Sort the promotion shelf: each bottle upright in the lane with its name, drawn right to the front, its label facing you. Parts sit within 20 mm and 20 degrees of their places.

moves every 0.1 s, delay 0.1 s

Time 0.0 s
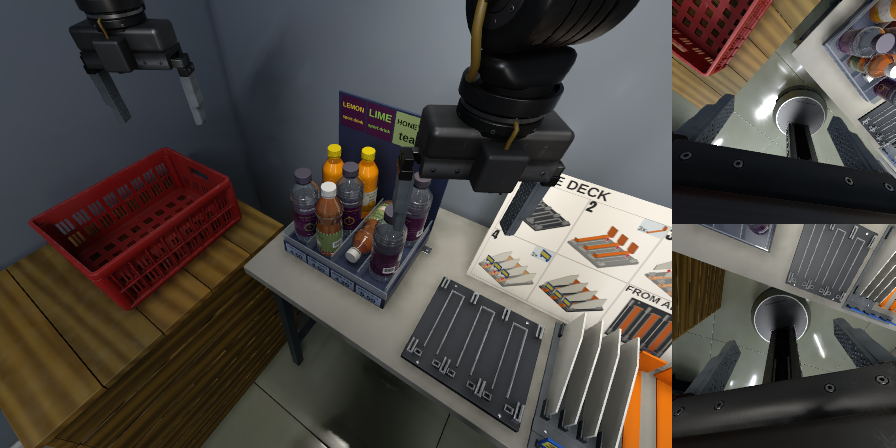C547 R533567309500600500600500495110e589476280 L433563361500600500600500495110e408492303

hold
B500500496
B500500486
B500500471
R502500500 L502500500 B500500457
L504499501 B500500445
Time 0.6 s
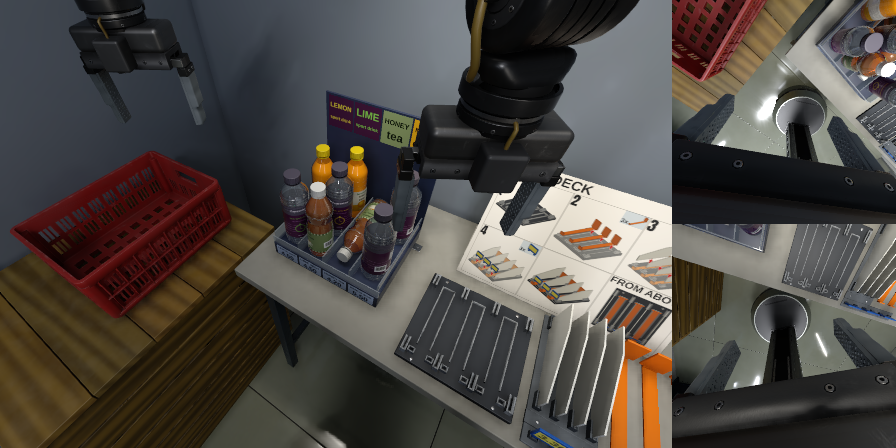C547 R533567309500600500600500495110e589476280 L433564361500600500600500495110e408492303

B500500436
R502500499 B500500428
L501500499 B500500425
B500500425
B500500426
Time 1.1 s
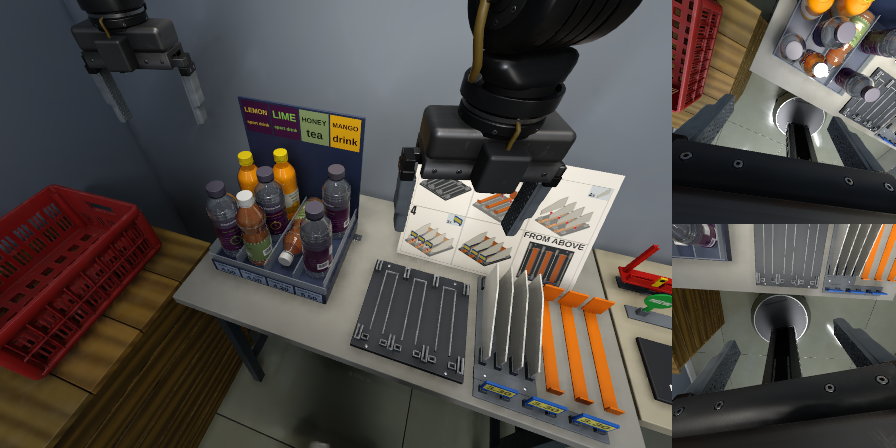C547 R533567309500600500600500495110e589476279 L433563361500600500600500495110e408492303

B500500430
B500500437
B500500448
B500500460
L498500499 B500500474
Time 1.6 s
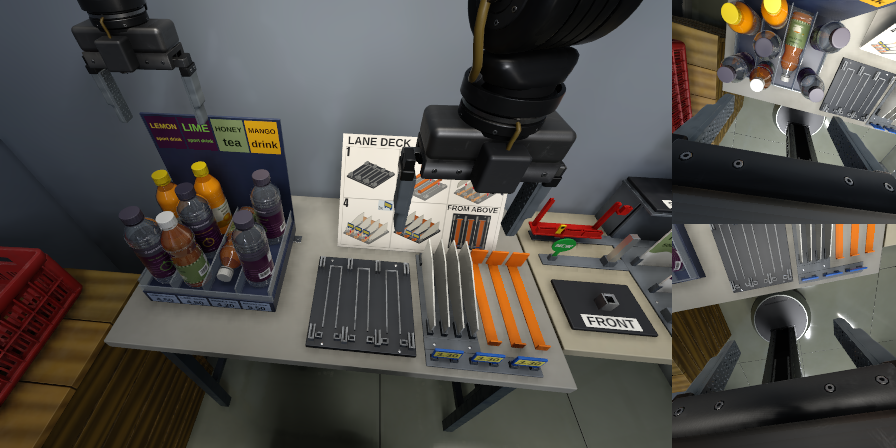C547 R533567309500600500600500495110e588476279 L433563361500600500600500495110e408492303

L497500499 B500500488
R497500500 L496500499
hold
hold
hold
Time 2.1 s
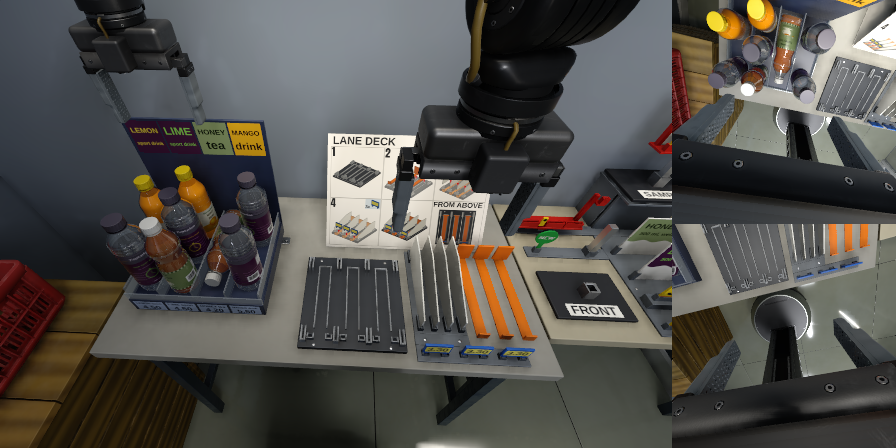C547 R533567309500600500600500495110e589476280 L433563361500600500600500495110e408492303

hold
hold
R500497500 L500497500
R499491500e500491500 L499492500e500491500
R499484500e500483501 L499484500e499484500
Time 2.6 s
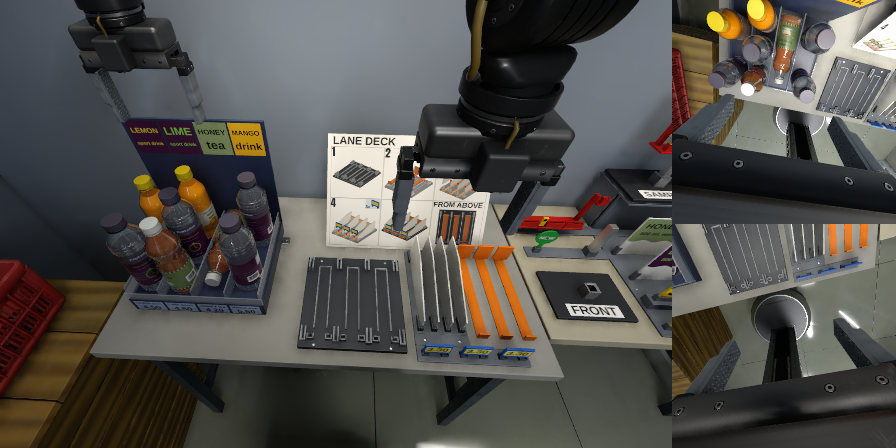C547 R533566309500600500600500495110e589476279 L432563361500600500600500495110e408491302

R500478499e500477501 L500477499e499477500
R501474499e500476498 L501473499e502475499
R501471499e501475497 L501471499e503475499
R500473500e500476498 L501473500e502476500
R500476500e500477500 L500477500e500477500
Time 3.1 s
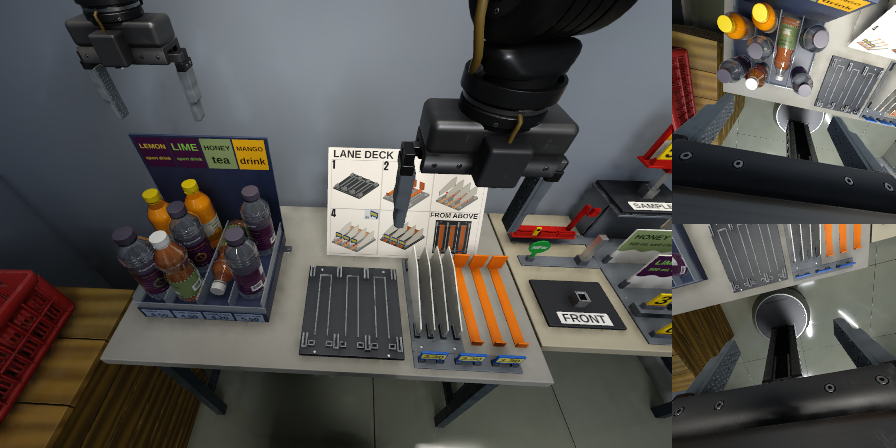C547 R532565309500600500600500495110e589476279 L433561361500600500600500495110e408491302

R500478500e500477501 L499478500e500477500
R500478500e500477501 L499478500e500477500
R500478500e500478501 L500478500e500478500
R500478500e500478500 L501478499e500478500
R500478500e500478500 L501478499e500478500
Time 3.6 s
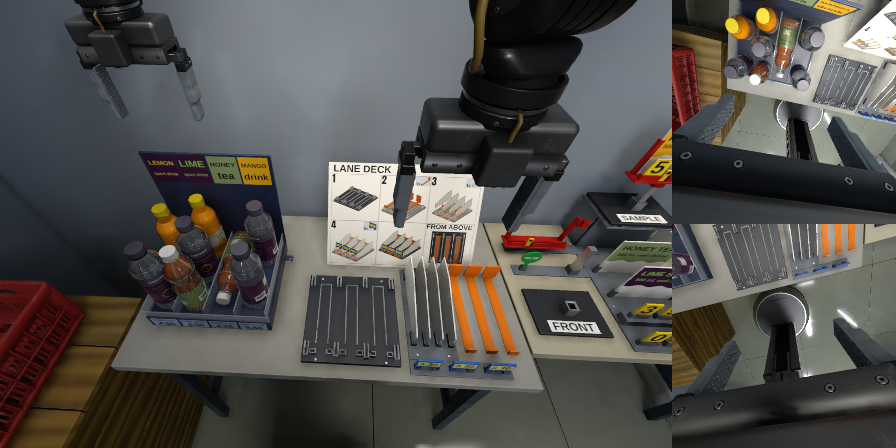C547 R533565309500600500600500495110e589476279 L433562361500600500600500495110e408491302

R500478500e500478500 L500478500e500478500
R500478500e500478500 L500477500e500478500
R500478500e500478500 L500478500e500478500
R500480500e500478501 L500480500e499479501
R500483499e500479503 L500483500e497480502
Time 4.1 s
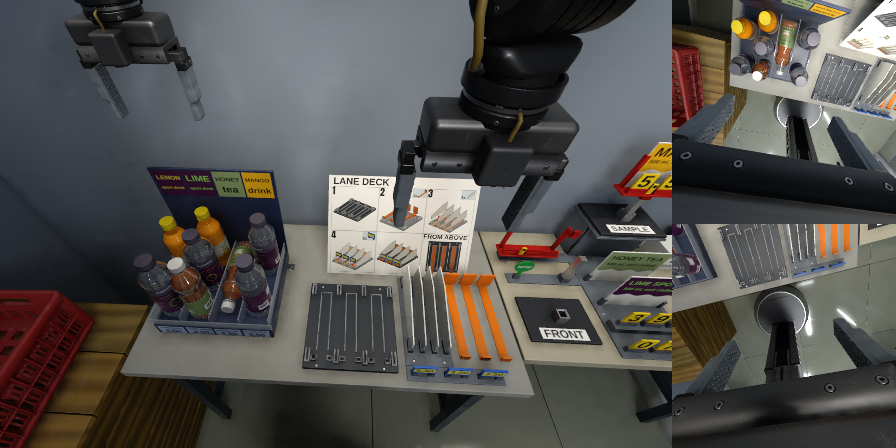C547 R533565309500600500600500495110e589476279 L433562361500600500600500495110e408491302

R500489499e500485504 L500489500e497486502
Re500493502
hold
R500500501
hold
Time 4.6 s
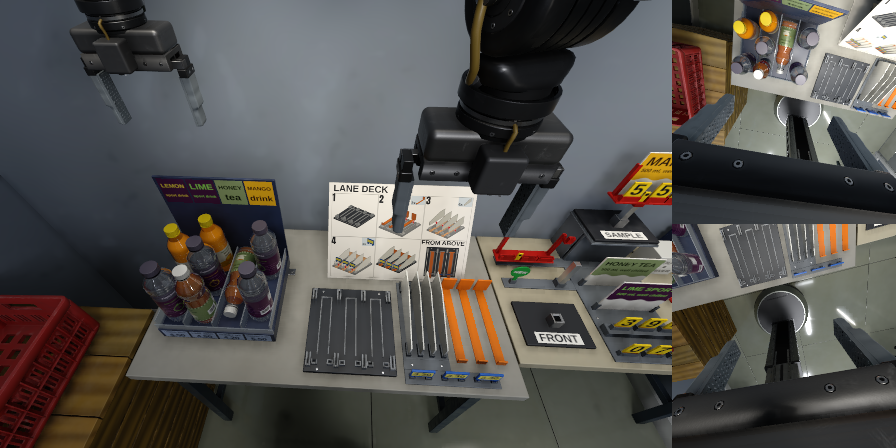C547 R532567309500600500600500495110e589476280 L433564361500600500600500495110e407492303

hold
L500504497499508500500
L500510495498517500492
L499520492497531501500
L498527490497543502486
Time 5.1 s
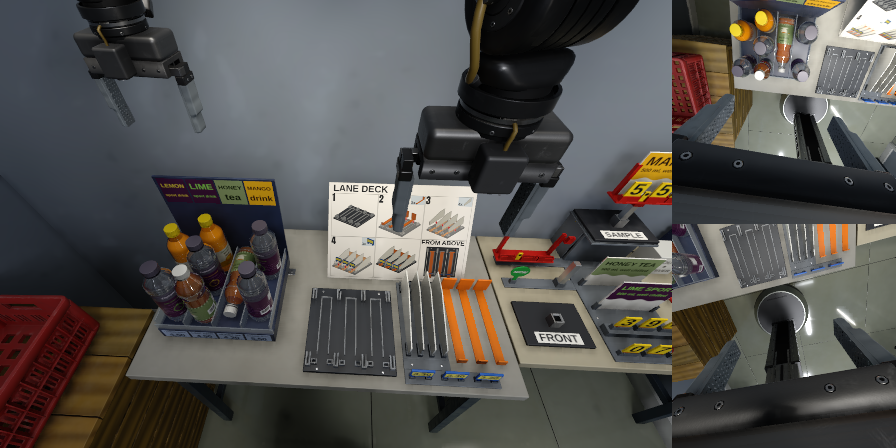C547 R532567309500600500600500495110e588477280 L432566360500600498598500481110e407492303

L498532488496551502500e499502501
L498532487496551503495e500503503
L499532487497552504500e496509506
L499532487497553504494e493513508
L498533487498553505500e491514508
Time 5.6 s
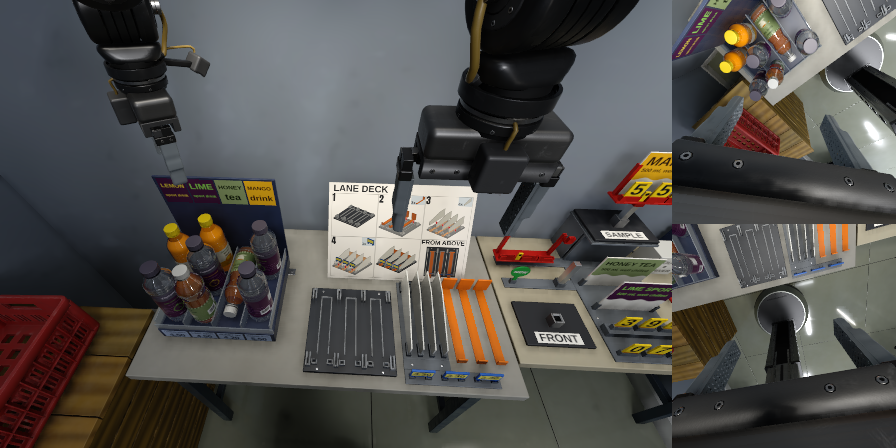C547 R532567309500600500600500495110e588476280 L432582354491600496549501413085e405495305

L498532488499552505494e490514507
L498532488500552505500e488514506
L498533488501552505495e485518506
L499532488502552505500e482519506
L499533488502552504494e477525506
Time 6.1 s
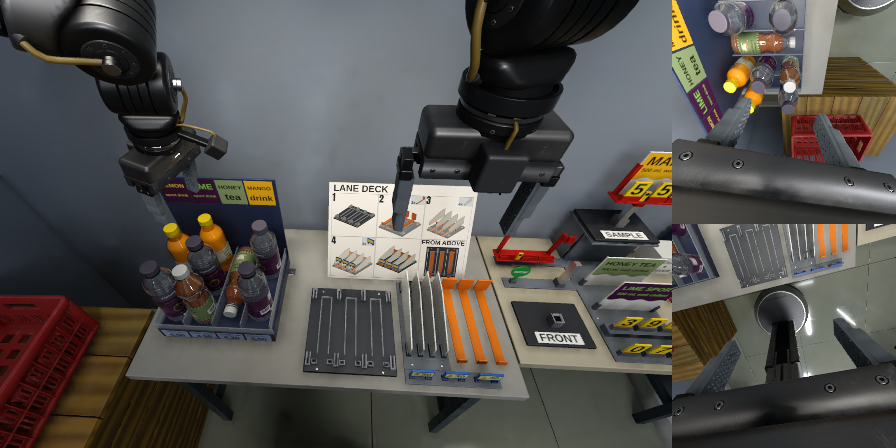C547 R532567309500600500600500495110e589476280 L431600347483598509454500411074e398504309

L499532488503553504500e475525503
L499533488504552503494e473529501
L499532489504552502500e466536498
L499531489504549501500e461542495
L499524491504539501500
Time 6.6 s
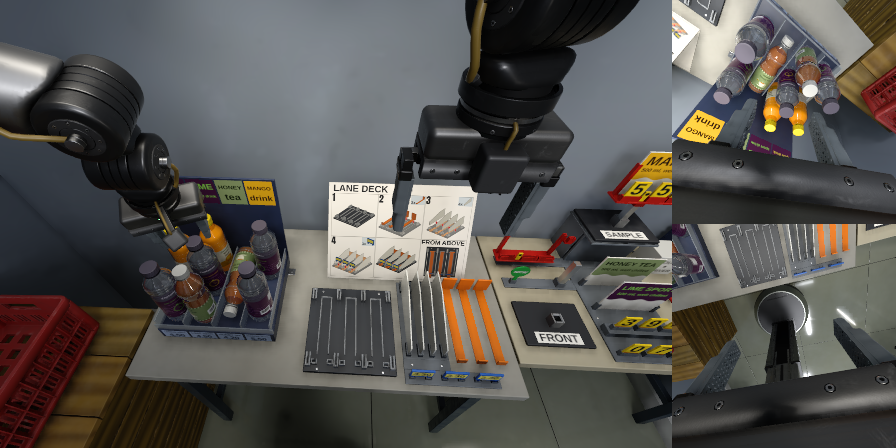C547 R532567309500600500600500495110e588476280 L430616342494596526402500479062e383520309

L500516493503527500500
L501508496501514500500
L501502499500505500497
L501500500500501500497
L500500500500500500497
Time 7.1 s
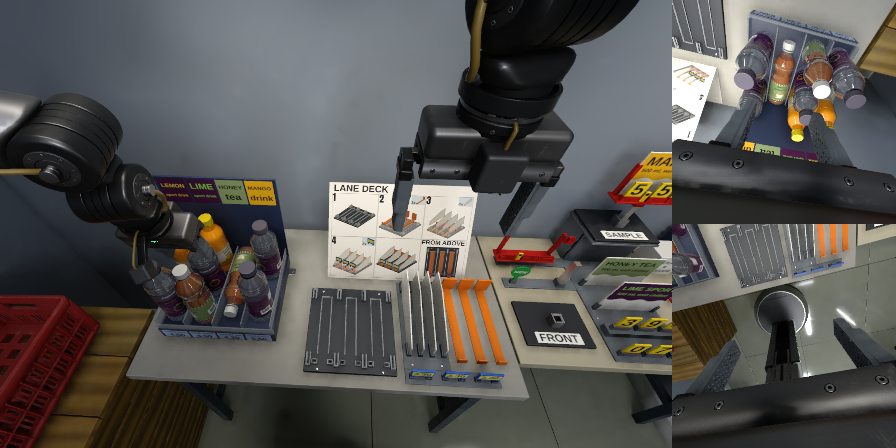C547 R532567309500600500600500495110e588476280 L430620340501596529400500505062e377526307

L500500500
L499500500500499500497
hold
hold
hold
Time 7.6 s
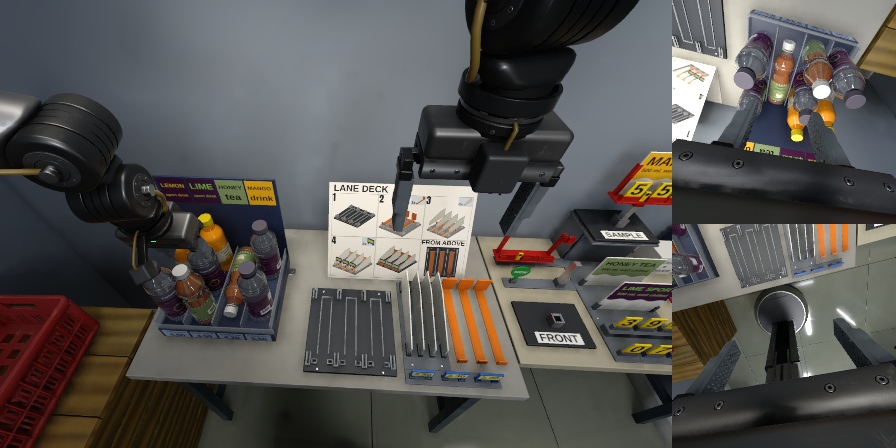C547 R533567309500600500600500495110e589476280 L430621340501596529400500504059e377526307

hold
hold
L500508500503501500479
L500519500506501500500
L500536499510500500500e496539510
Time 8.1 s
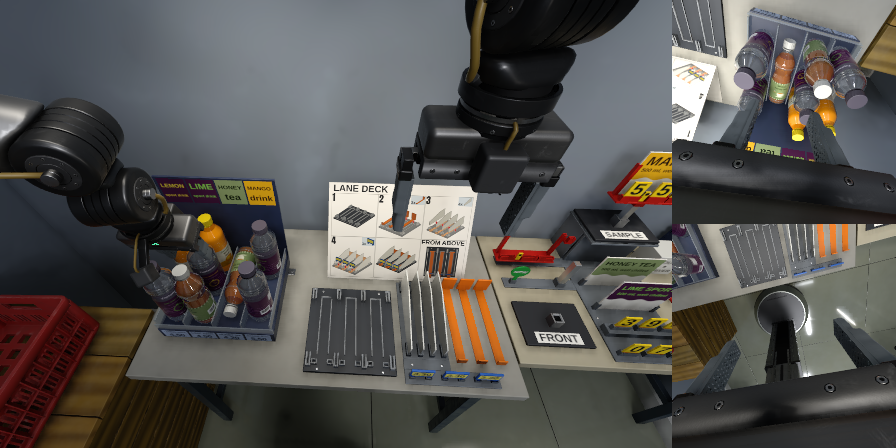C547 R532567309500600500600500495110e589476280 L430624340501594533400500505042e377529308

L500549499513500499500
L500557498515500498500
L500557498516500498500
L500554498515500499500
L501550499513500499500
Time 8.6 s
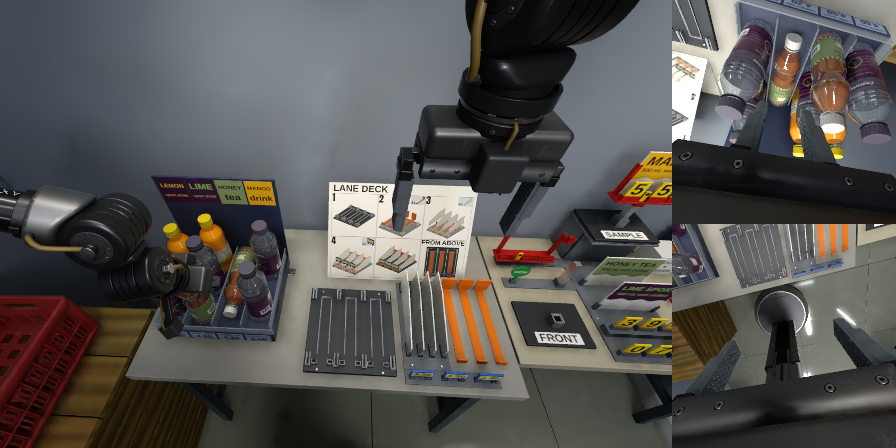C547 R532567309500600500600500495110e589476279 L431650339503584554400500505038e373558309

L500543500511500499500
L499537502510500500500e474559457
L499534504509500500500e481556458
L498536506508500500500e494551468
L498539509508500499500
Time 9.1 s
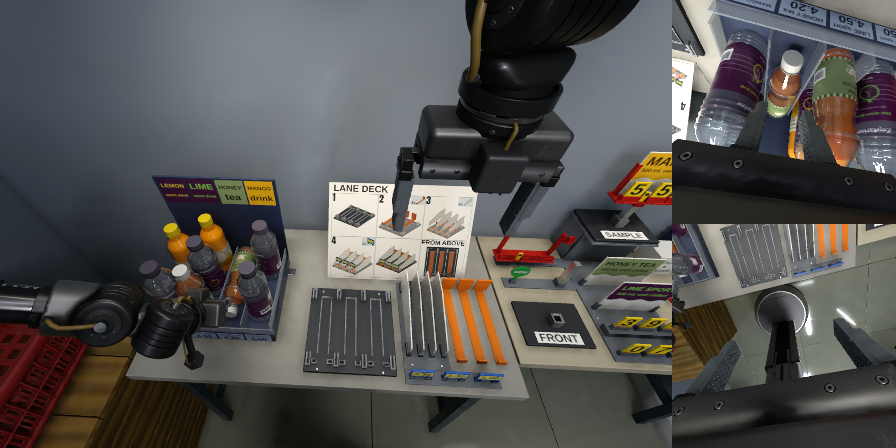C547 R533567309500600500600500495110e589476280 L431670341503575566400500504038e365587293

L499537510508500499500
L501529509507501499500
L501517506
L501508503
L501501501501500500500
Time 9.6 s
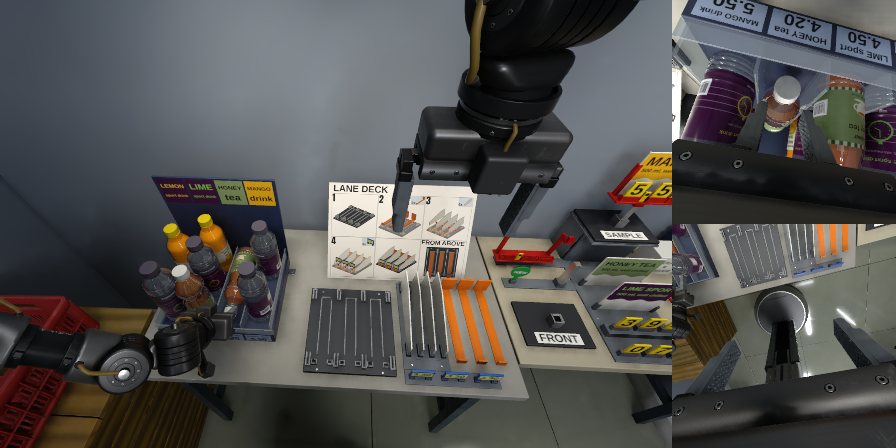C547 R532567309500600500600500495110e588477280 L430683344504570572400500505038e370598291

hold
hold
L500506503
L500511506
L501516508
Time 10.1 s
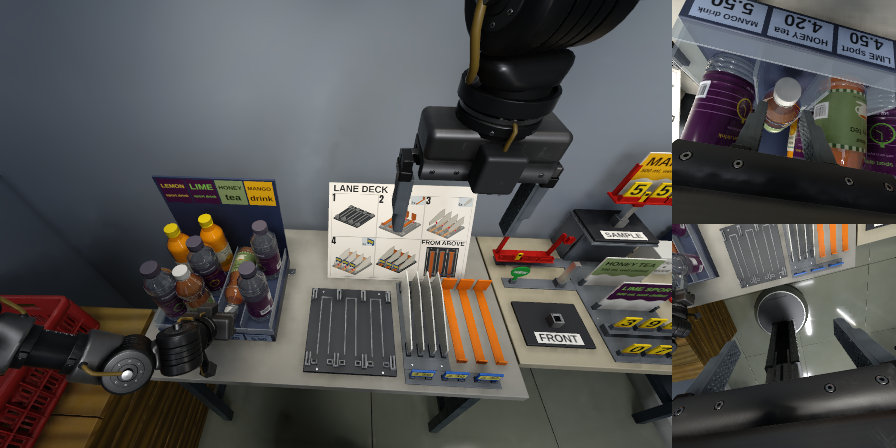C547 R532567309500600500600500495110e588477280 L431685345504569572400500505038e371599292

L501517508
L501517507
L500513506
L500508503
L500503501500500500490
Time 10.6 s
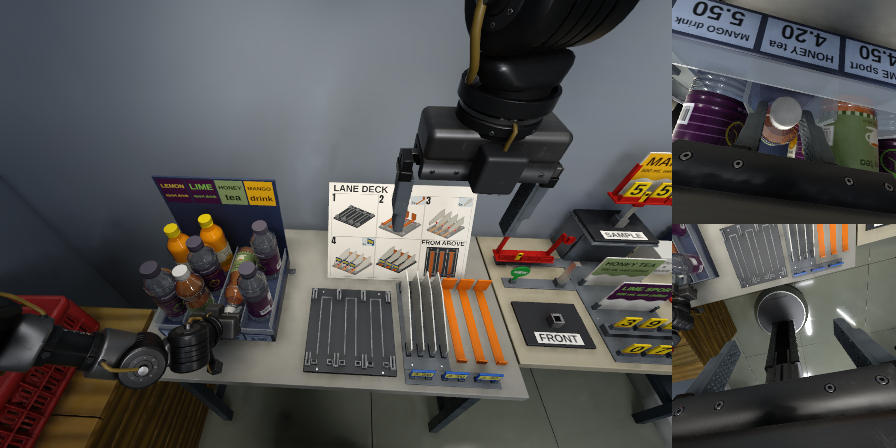C547 R532567309500600500600500495110e589477280 L431692348504569572400500505038e374603293

hold
hold
hold
L501499500
L501493500499500500500
L501484500498500500493
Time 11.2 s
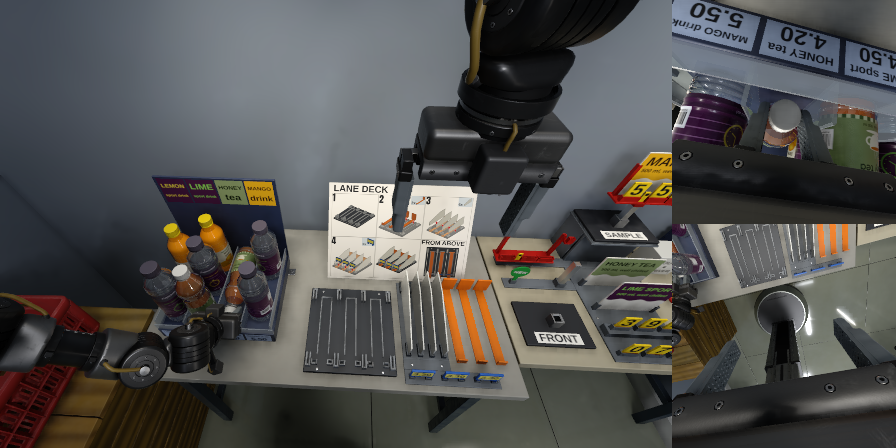C547 R533567309500600500600500495110e589477280 L431692348503569572400500505033e375603293

L500474499496500500504
L500468499496500500500e485475503
L500464498496500500500
L501464498495500500500
L501464498495500500500
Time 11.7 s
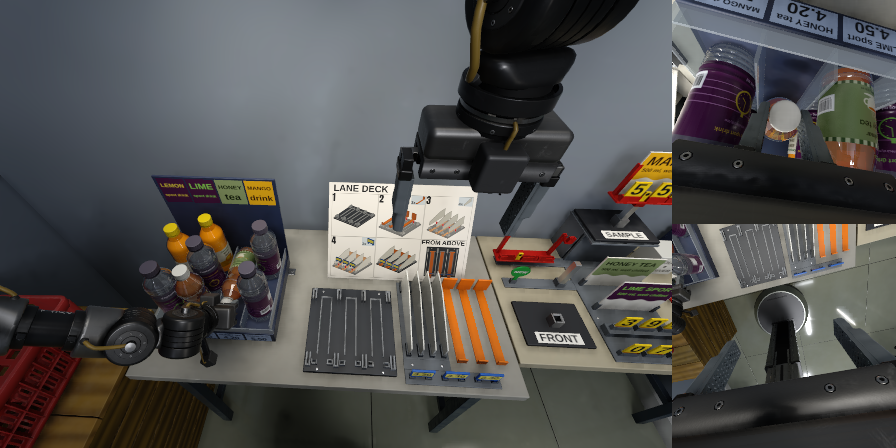C547 R533567309500600500600500495110e589476279 L431678347503575566400500505033e367591294

L501464499495500500500
L500464500494500501500
L501464502493500501500
L501465506491500501500e513467527
L501468510487500501500
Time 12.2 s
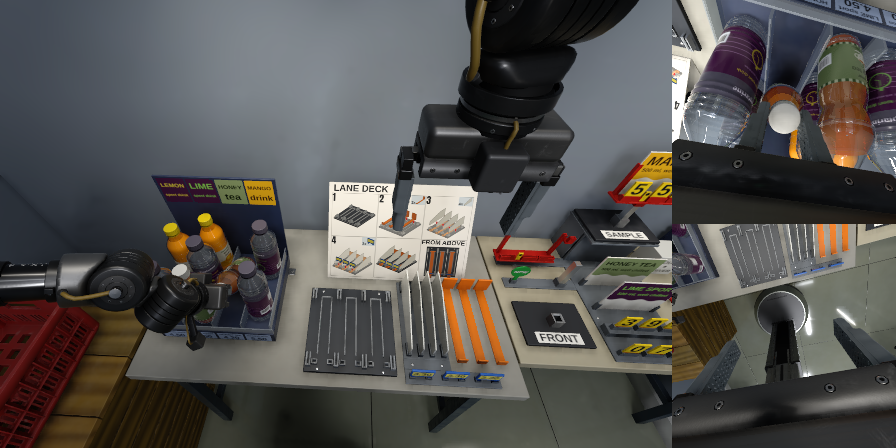C547 R533567309500600500600500495110e589476279 L431663347503581558400500505033e367581298

L501472515481500501500
L501476517475500502500
L501479520471499502500e532469531
L502481520471499502500e539466533
Re500500501 L503484520476499501500e538468528
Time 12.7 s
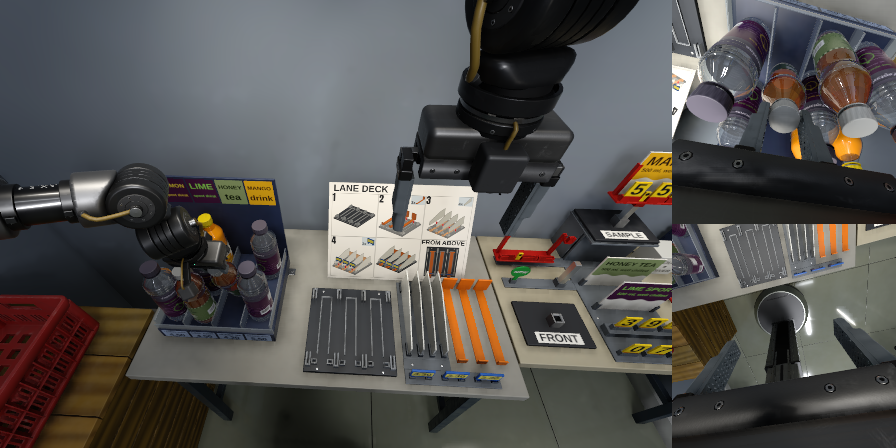C547 R533567309500600500600500495110e589476280 L431650355501598522400500505033e381562316

L502487516482500501500e534473523
L501491509491500501500e521484512
hold
hold
L499498499
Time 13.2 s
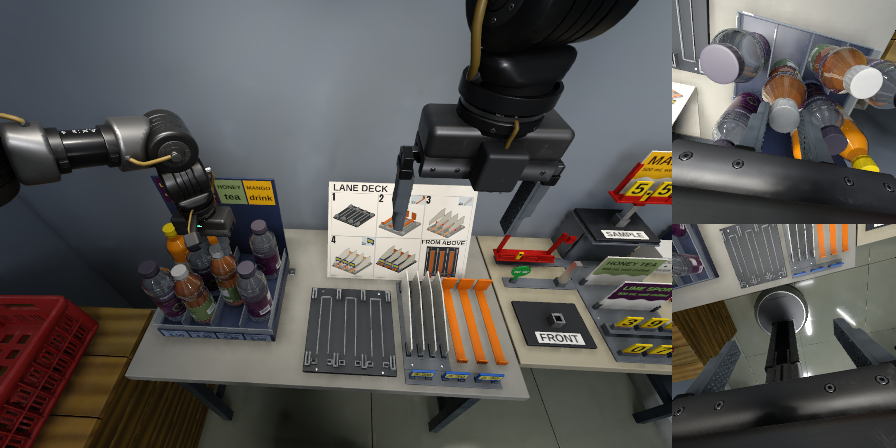C547 R532566309500600500600500495110e588476279 L431646360500600500400500505033e390554321

hold
L501499501499496500500e502496502
L501499501499488500500e503492502
L500499501500475500500
Re500500499 L500499500500461500500e502496501
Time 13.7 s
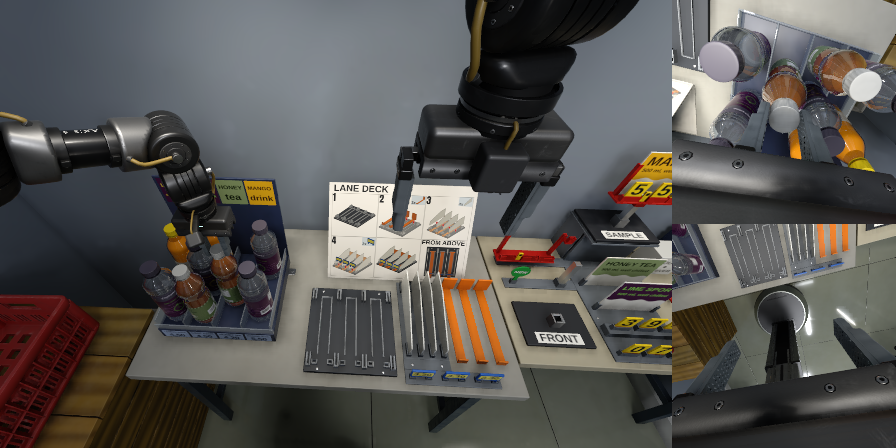C547 R532567309500600500600500495110e589477280 L431647360500600500400500494033e391554322

L500499500500450500500
Re501500499 L500499502500446501500e502502501
Re499500500 L500500502500446500500e502500501
L501499502500445500500
L501499501500445500500e500501500
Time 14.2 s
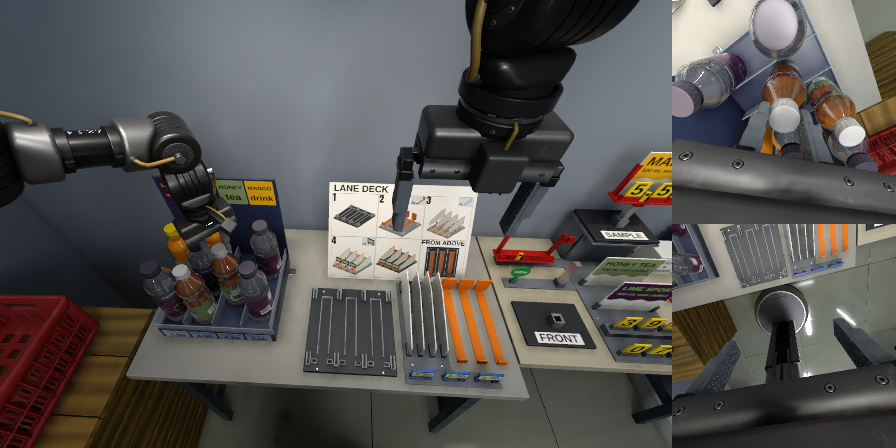C547 R533567309500600500600500495110e589476279 L431647361500600500439500420033e392554322

L501500501500445500500e502498501
L500500501500445500500
L500499502500445500500e501501501
Re499499501 L500500501500444500500e501501501
L501500502500444500500
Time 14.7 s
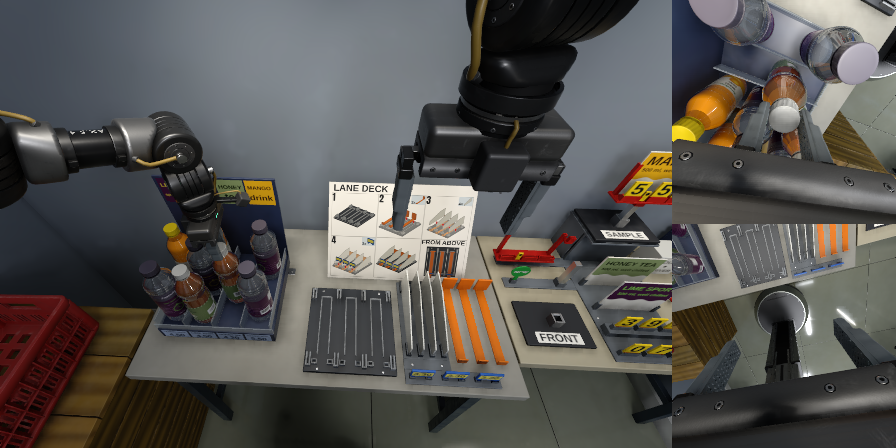C547 R532567309500600500600500495110e589476279 L431648362500600500529500404033e393555323

L501500501500445500500e501500501
Re499500500 L501500501500444500500e502500501
L500501501501451500500
L501505500500463500500
L500506500500477500516
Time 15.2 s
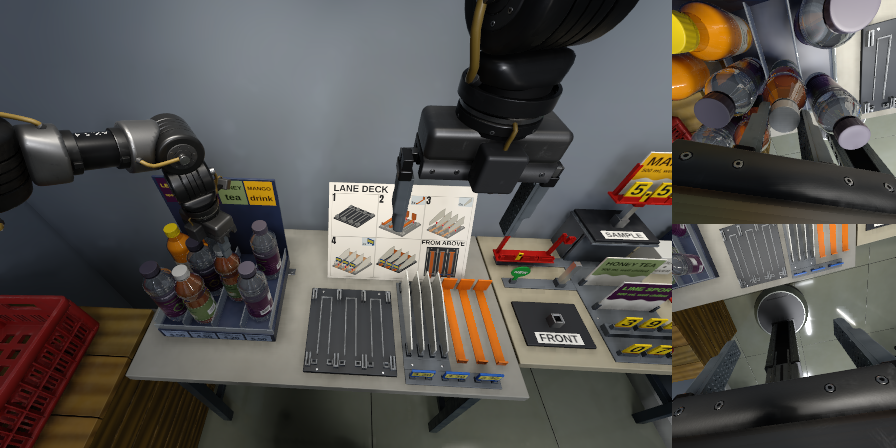C547 R532567309500600500600500495110e588476279 L431650363500600500593500463033e393557323

hold
L500500500
hold
hold
hold
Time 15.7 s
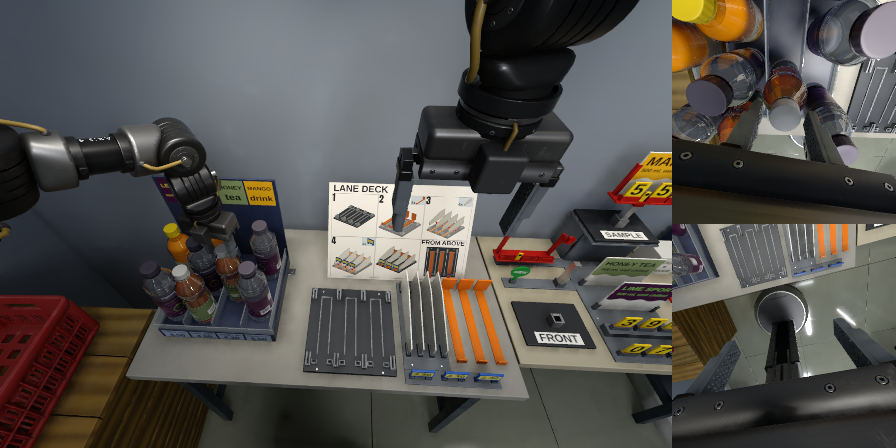C547 R532567309500600500600500495110e588476280 L431651363500600500597500476049e393559323

hold
hold
hold
L500492500
L500484500500502500500e500482500
L497472498500511500500e497470498
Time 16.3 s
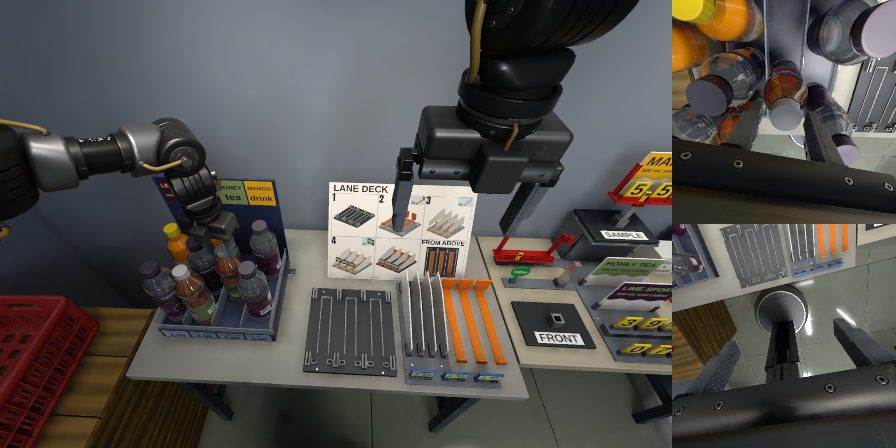C547 R532567309500600500600500495110e588476279 L431649363500600500597500476049e393556323

L492467493500522500500e489466493
L480476484500529500500
L469492475500530500500
L463505471500529500500
L463508473500527500500
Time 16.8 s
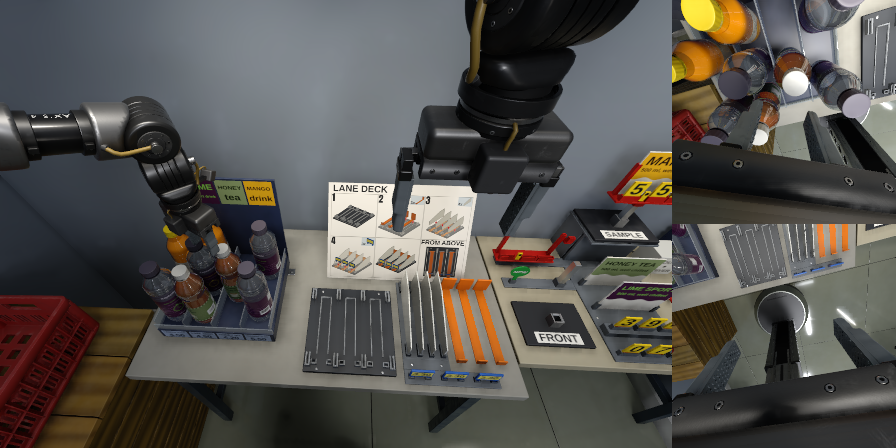C547 R532567309500600500600500495110e588476280 L424640358500600500583500444049e385547318

L472508479499521500500
L482505485499514500500
L492502493500507500500
hold
hold
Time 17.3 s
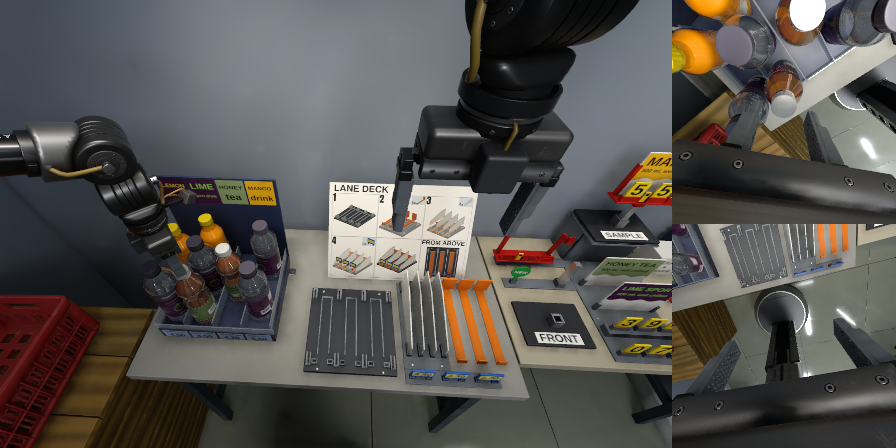C547 R532567309500600500600500495110e588476280 L412643348500600500561500421049e373547309

L500500500
hold
L500502499
L500506499
L500512500
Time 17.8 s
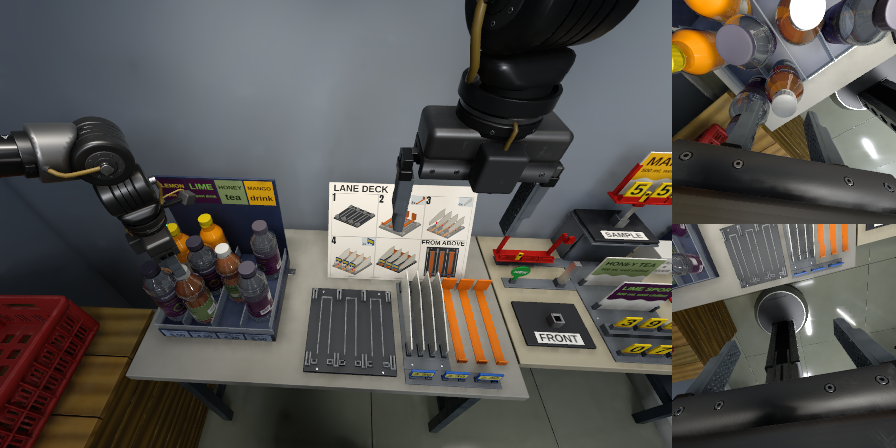C547 R533567309500600500600500495110e589476279 L412643348500600500561500421049e374548309

L500516500
L500517500
L500515500
L500510500500500500479
hold
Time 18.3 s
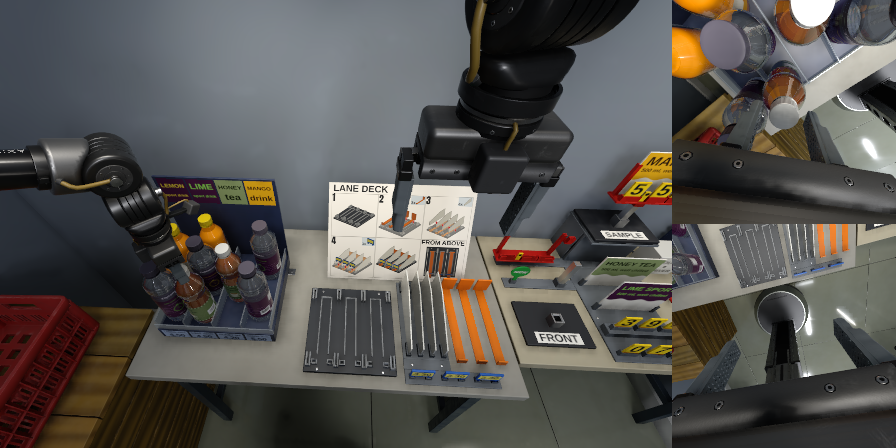C547 R532567309500600500600500495110e588476279 L412650348500600500561500421049e374552310

hold
hold
hold
hold
L500495500500499500493
L501486500500496500504e501488500
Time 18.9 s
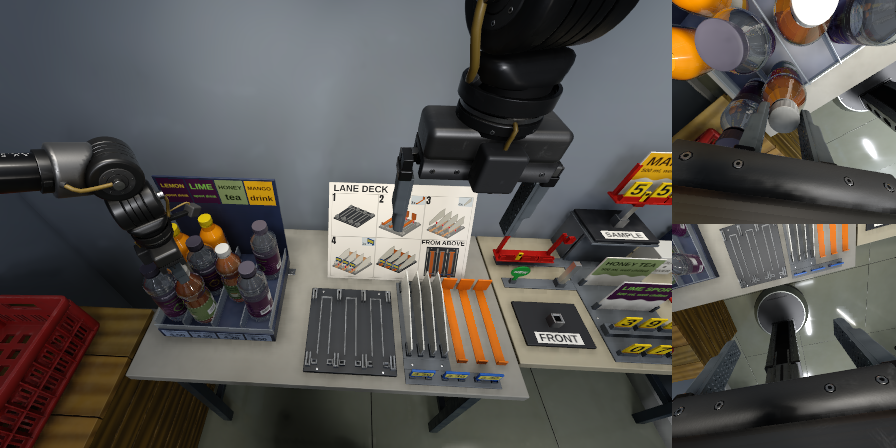C547 R532567309500600500600500495110e588476279 L412651348500600500561500421034e374553310

L501471501500492500500e498481497
L501455500500487500500e496475494
L506448498500482500500e496474493
L514451498501479500500e504469498
L526472495501479500500e513477506
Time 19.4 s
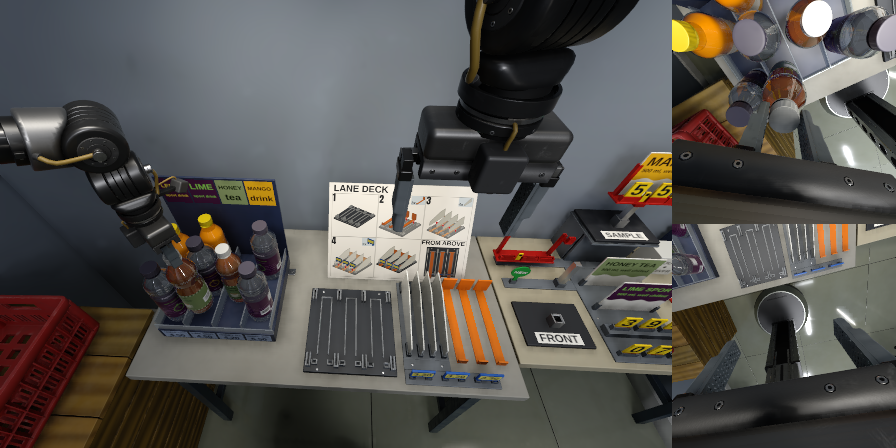C547 R533567309500600500600500495110e589476279 L414632348500600499578500438034e374541309

L539498494500480500500e522493516
L542514493500484500500e525506520
L534515495500488500500
L520508497500493500500
hold
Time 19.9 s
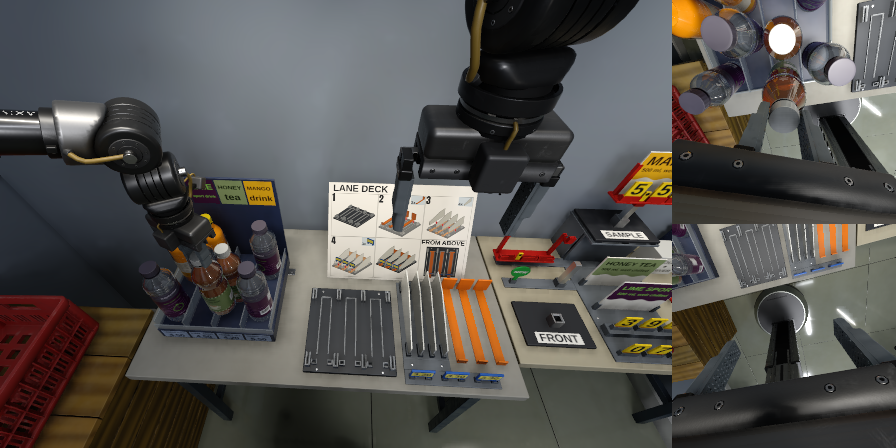C547 R532567309500600500600500495110e588476279 L429635345500600500591500459034e382541315

L501499498
hold
hold
L501504500
L501511500
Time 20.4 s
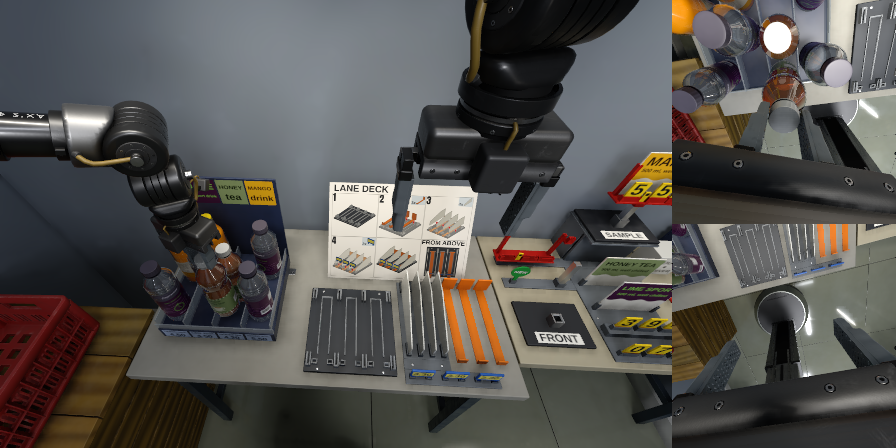C547 R533567309500600500600500495110e589476279 L431636346500600500592500460034e384542316

L500520499
L500524499
L500526499
L500522499
L500516499
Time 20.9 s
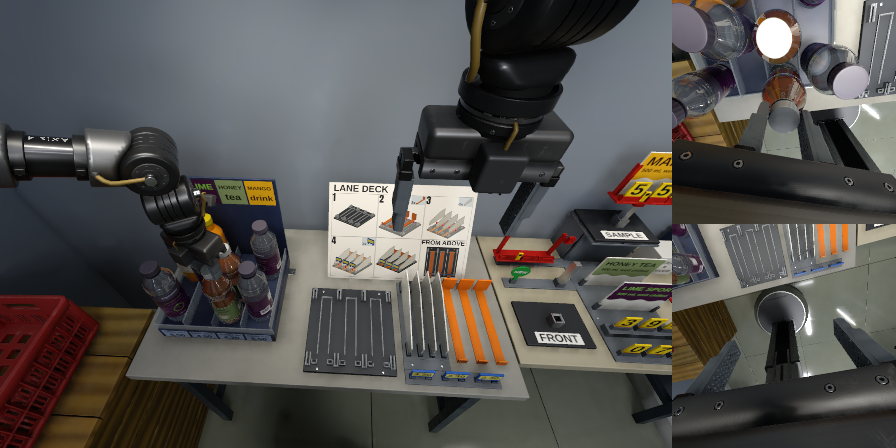C547 R533567309500600500600500495110e589476279 L431648345500600500592500460034e385550318

L501511500500500500516
L501505500
L500501499
hold
hold
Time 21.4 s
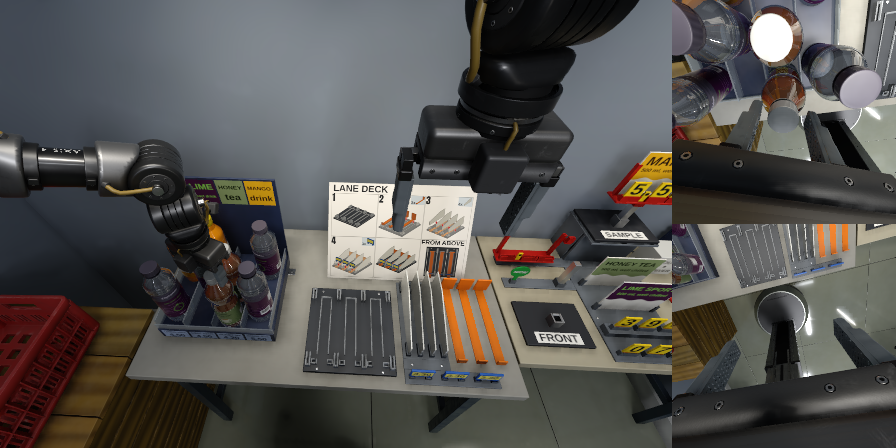C547 R532567309500600500600500495110e588476280 L431651346500600500591500460050e385552319

hold
hold
hold
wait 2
L500492500
L499483500e498486498
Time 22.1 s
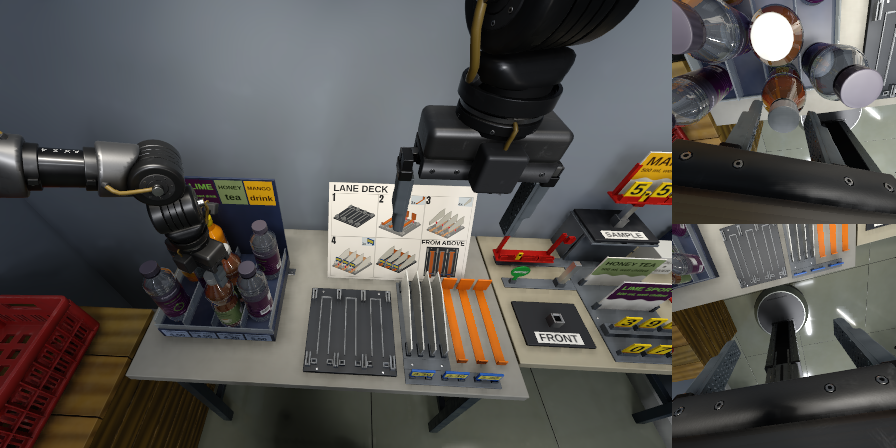C547 R532567309500600500600500495110e588476280 L430651345500600500592500460050e385552318

L494471501500506500500
L487467501500513500505
L473476504500518500500
L458491505500518500500
L450502506500517500500
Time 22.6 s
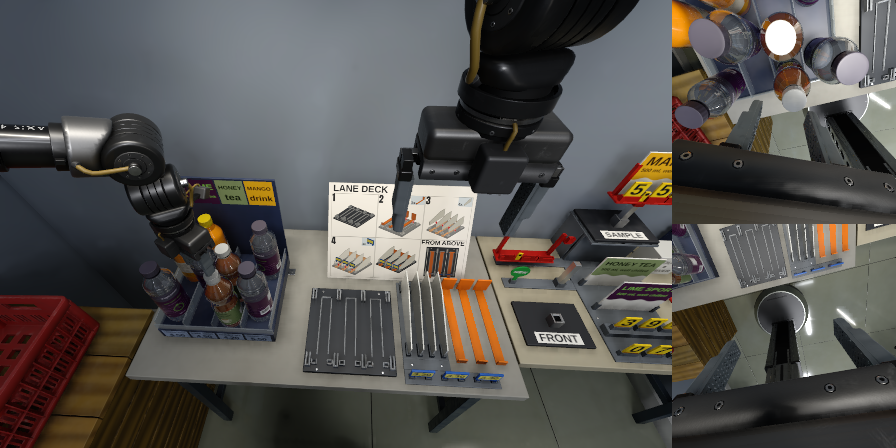C547 R532567309500600500600500495110e588476280 L423639347500600500583500444055e377544313

L447506507500516500500e478499481
L449507508500516500500
L453506507500515501500
L464504505500512501500
L475503503500508501500
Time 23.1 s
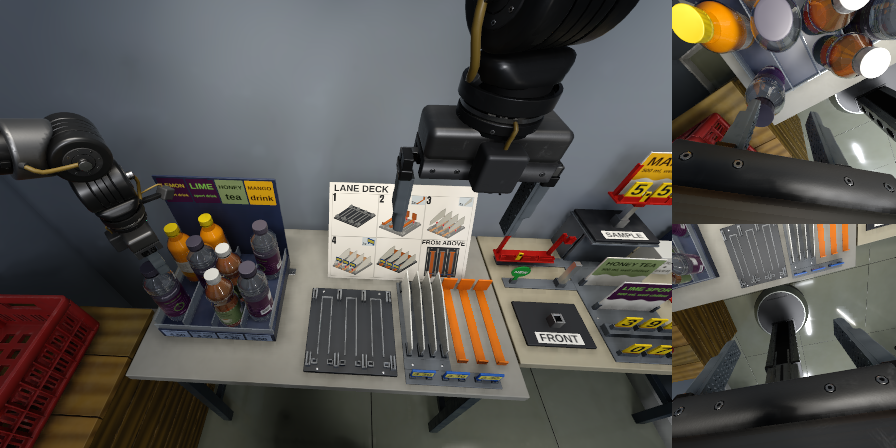C547 R533567309500600500600500495110e589476279 L399642350500600500565500424055e369544304

L487502502500504500500
hold
L500500500
hold
hold
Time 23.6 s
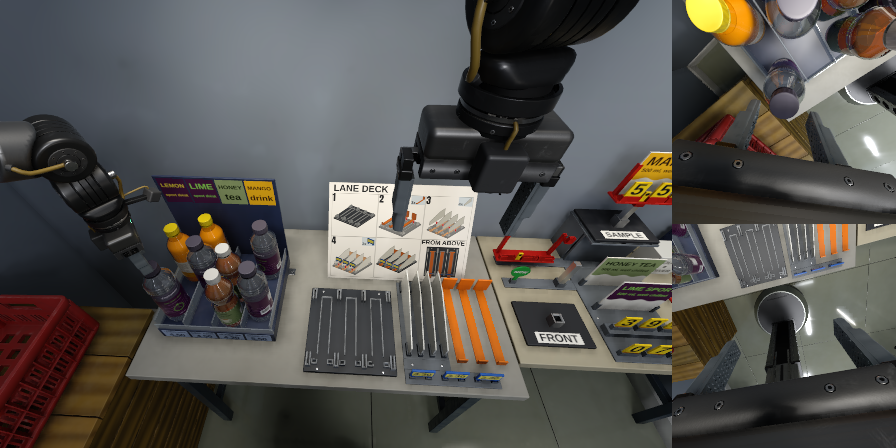C547 R533567309500600500600500495110e589476279 L394642350500600500561500421055e368545303

hold
hold
hold
L501499500
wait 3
L500505500
L500510500
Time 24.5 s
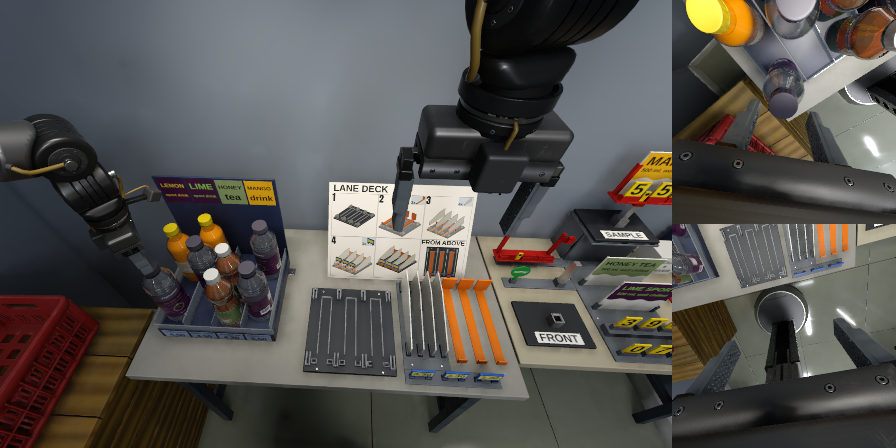C547 R532567309500600500600500495110e588476279 L394642350500600500561500421055e368545303

L500515500
L500517500e499515501
L499516500
L499513499501500500473
L500507500
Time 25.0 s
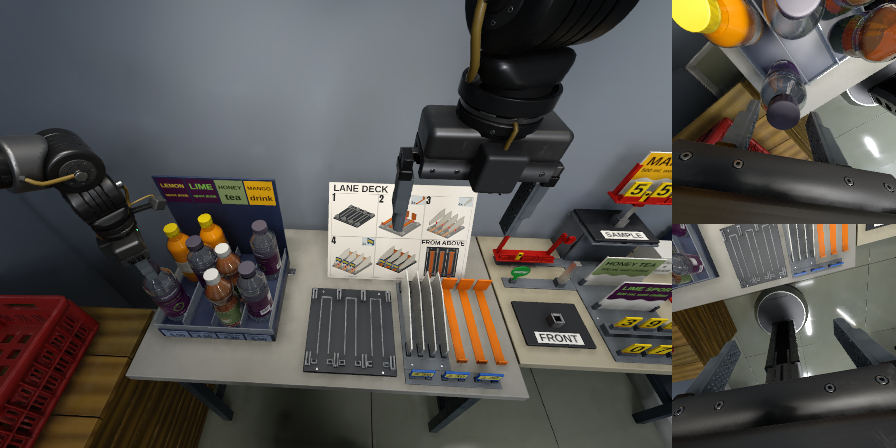C547 R532567309500600500600500495110e588476279 L394650350500600500561500421055e368551304

hold
hold
hold
hold
L500499500500501500493
L500492500500505500504
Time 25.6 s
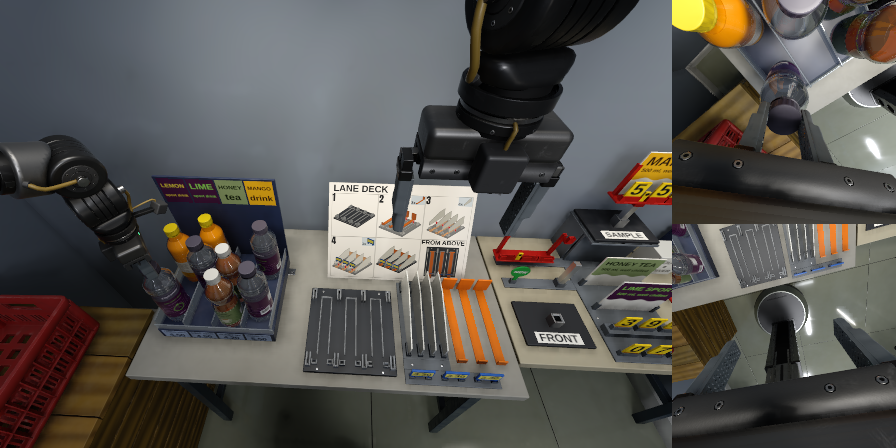C547 R533567309500600500600500495110e588476279 L394651350500600501561500420033e368551304

L501482500500510500500
L501465500500518500500
L503452499500525500500
L511450497500533500500
L522460494501539500500
